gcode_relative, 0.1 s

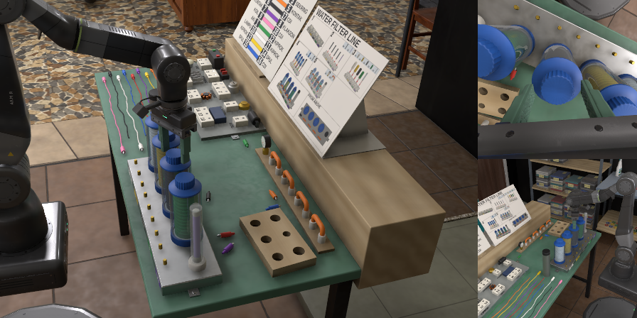R 461 -31 210, 0 0 -100, -54 84 0, 62. Base. Camera 330 -1165 957, 21 80 -56, 97 -23 2

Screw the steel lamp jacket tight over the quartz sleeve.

G91 G1 X-0.2 Y3.3 Z8.2 A0.0 B0.0 C0.2 S72.4
